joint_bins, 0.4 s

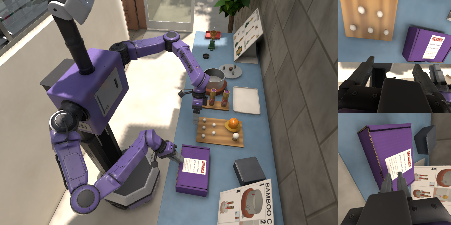R joints 62 50 93 126 -131 -87 13, 497 -116 127, 67 8 -74, 74 9 67, 15. L joints 91 43 86 98 -57 -88 86, 526 113 202, 3 -26 -97, 11 -96 26, 94. Torso joints 823. Base. Camera 625 -560 1042, -22 60 -77, 95 30 -4

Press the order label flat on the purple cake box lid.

144 104 137 77 210 113 92 0 128 128 128 129 128 128 129 255 128 128 128 128
